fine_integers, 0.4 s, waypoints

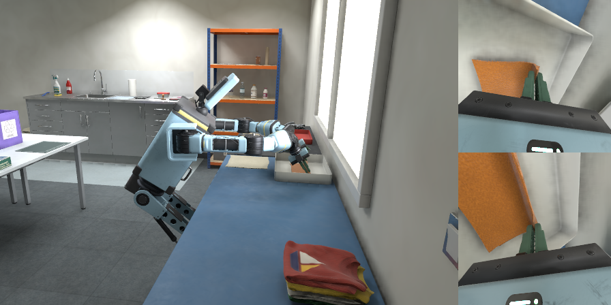R 743 -102 51, 55 -10 -83, 82 -15 56, 4. L 780 120 50, 55 -9 -83, 82 -15 56, 4. Base. Camera 239 -1915 662, 3 96 -27, 100 -3 2
74314,-10212,5135,20327,16850,5142,422,77978,11977,4951,20246,16954,5247,433,0,0,0

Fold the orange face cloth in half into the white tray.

74543,-10348,5149,20253,16712,5177,0,78264,12030,4986,20176,16898,5358,0,-1,3,0
